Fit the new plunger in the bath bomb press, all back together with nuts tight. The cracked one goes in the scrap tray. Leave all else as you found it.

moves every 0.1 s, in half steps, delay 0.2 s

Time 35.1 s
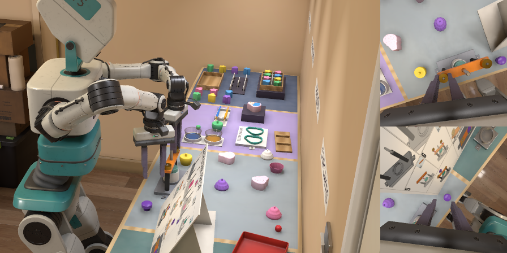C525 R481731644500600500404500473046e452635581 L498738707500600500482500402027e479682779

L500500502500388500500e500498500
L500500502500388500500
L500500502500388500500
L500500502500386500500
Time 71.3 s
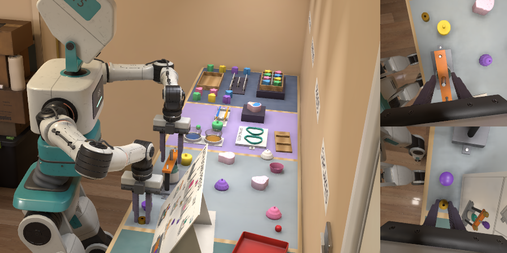C525 R472764626500600500598500481027e446672561 L495741690500600500598500481050e484678764

L500500500500500500463
hold
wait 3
L500486500
R500498500 L500470500
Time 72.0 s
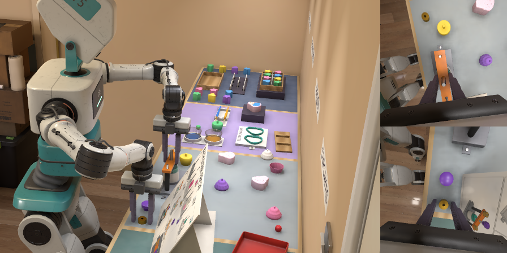C525 R472764626500600500598500481046e446672561 L495741690500600500598500481032e484679764

R500484500 L500460500
R500466500 L500456500e500468496
R500446500 L500454500
R500428500500500500490 L500454500
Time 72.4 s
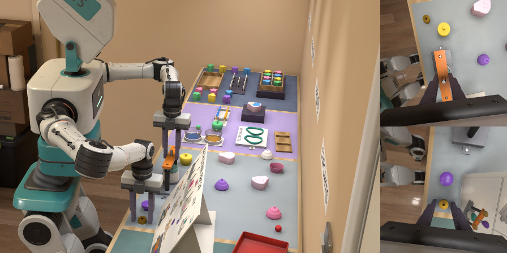C525 R473762626500600500598500481046e445670560 L495735690500600500598500481032e484674764

R500416500 L500454500
R502414508 L500454502
R513428542e535456529 L503458520
R526444577e574448562 L509464544
